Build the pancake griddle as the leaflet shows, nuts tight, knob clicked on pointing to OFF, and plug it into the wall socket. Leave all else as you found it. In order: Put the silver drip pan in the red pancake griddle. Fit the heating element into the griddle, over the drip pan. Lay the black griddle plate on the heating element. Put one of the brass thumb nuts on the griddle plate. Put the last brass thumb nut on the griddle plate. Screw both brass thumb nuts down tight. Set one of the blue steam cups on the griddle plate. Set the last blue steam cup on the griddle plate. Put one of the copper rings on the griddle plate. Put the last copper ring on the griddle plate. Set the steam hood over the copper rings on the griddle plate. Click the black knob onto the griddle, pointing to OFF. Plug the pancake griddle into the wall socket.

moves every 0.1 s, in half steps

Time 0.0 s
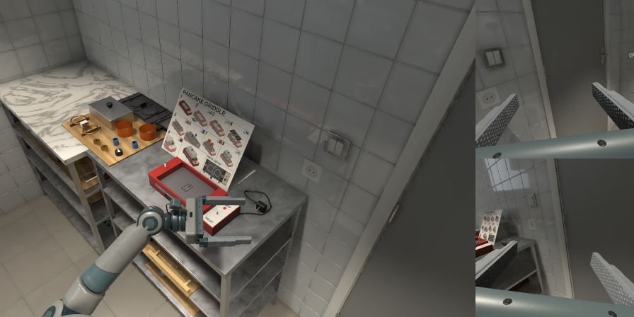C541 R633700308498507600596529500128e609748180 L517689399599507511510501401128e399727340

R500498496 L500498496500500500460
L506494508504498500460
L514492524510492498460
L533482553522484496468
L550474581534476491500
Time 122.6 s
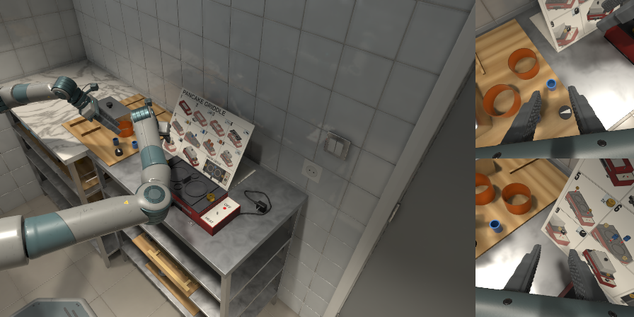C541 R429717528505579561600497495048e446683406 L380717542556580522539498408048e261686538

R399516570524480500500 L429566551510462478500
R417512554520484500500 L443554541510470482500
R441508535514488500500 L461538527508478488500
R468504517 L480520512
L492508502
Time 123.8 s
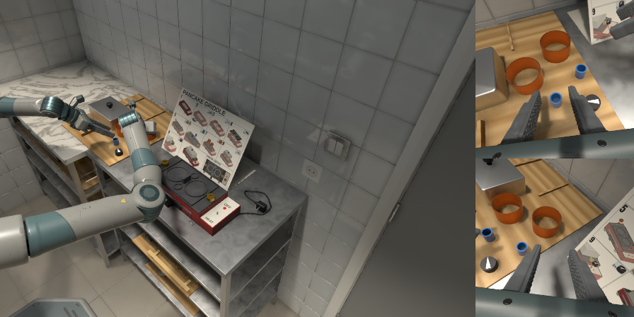C541 R412720539498571570600497506048e440690413 L368729550559571538557497418048e245694534

R500498496
hold
hold
L504506500502502500500
L508518502502502502500
L512536506504504502500
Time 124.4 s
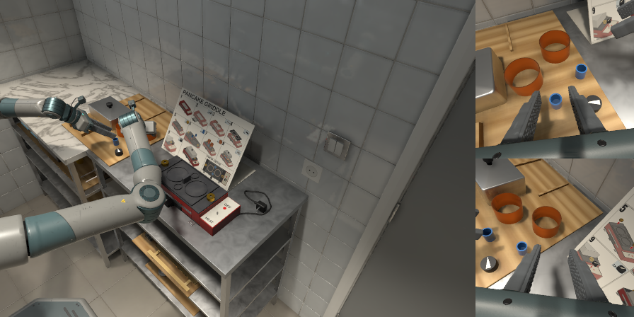C541 R412720539498571570600496506048e440690413 L369730551559571538557497418048e246695534

L514548508504506502500
L514550508504504502500
L512544506
L508532502
L506520500
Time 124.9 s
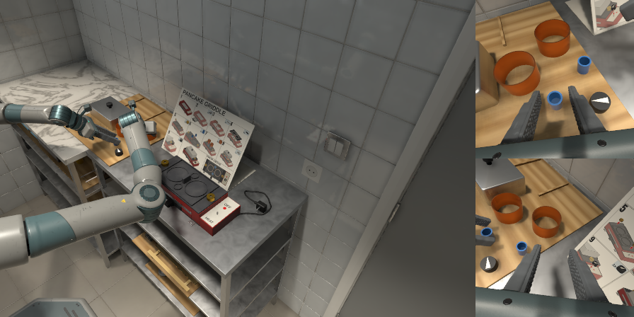C541 R412720539498571570600497506048e440690413 L372740553559571538555500416048e247699533

hold
hold
hold
L500498498500500500473
hold
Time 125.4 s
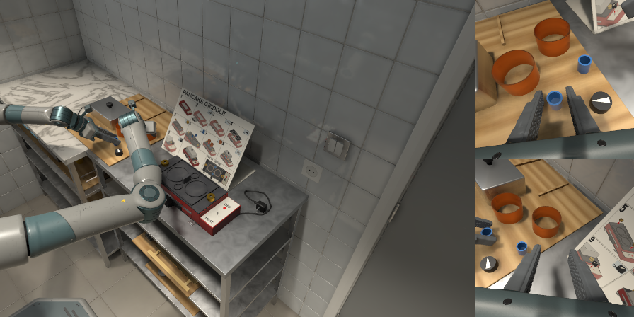C541 R412720539498571570600497506048e440690413 L372741553559571538555500416026e248700533

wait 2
R498498498
R488498500 L500490498
R474500505 L500478498e504488506
R454508511500498500500 L502450500500502500500e506470512
R438518517 L504422504500506500500
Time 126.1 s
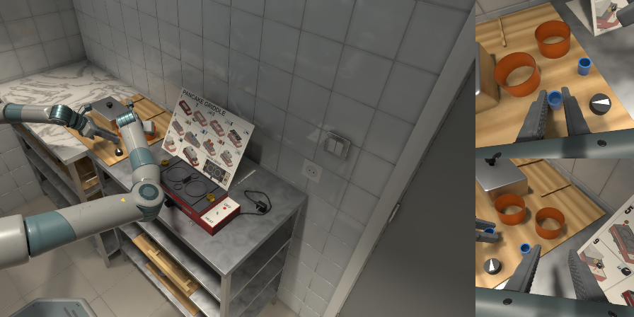C541 R409721540498571570600497506048e439690415 L372738553559571538555500416024e248698533

R428530521502496500500 L508392510500510500500
R428536521 L516374516500516500500
R438534517 L526364517500518500500
R454524511500498500500 L536362517500520500500
R474514507 L548362511500522500500
